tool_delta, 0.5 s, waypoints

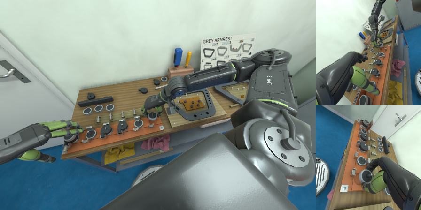R -26 475 303, 2 100 -2, -99 2 11, 43, tips 15 19 124, 24 77 125, 6 77 125, -10 42 61, -22 40 55. L -304 355 111, 20 95 23, -61 31 -73, 96, tips 15 12 123, 21 -106 124, 4 -106 125, -13 -107 122, -28 -104 102. Base. Head -30 52. Camera 551, 0 79 61, 100 0 0

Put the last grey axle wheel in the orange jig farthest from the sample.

R503500502500500498485t502529492i498485497m500485496r499500498l500500498 L500500500 B500500500
